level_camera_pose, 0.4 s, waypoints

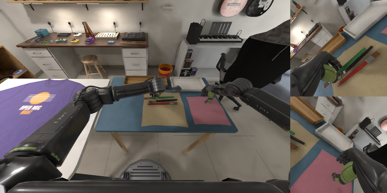R 388 484 409, 0 100 0, 2 0 100, 42, tips 15 18 124, 21 75 125, 4 75 125, -12 76 122, -27 78 109. L 78 494 427, -1 100 0, -9 0 -100, 8, tips 15 -35 124, 21 -60 126, 4 -57 125, -13 -53 121, -28 -54 109. Base. Head 0 49. Camera 1333, 0 75 66, 100 0 0
R597621352500600500502500600042t500500500i500500500m500500500r500500500l500500500 L520623357499600500491500400008t500500500i500500500m500500500r500500500l500500500 B500500500 E500500

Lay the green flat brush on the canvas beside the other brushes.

Rt500499500m500501500 L526632353499600500490500400000t499492498i500506498m500502499r500501500 E499501
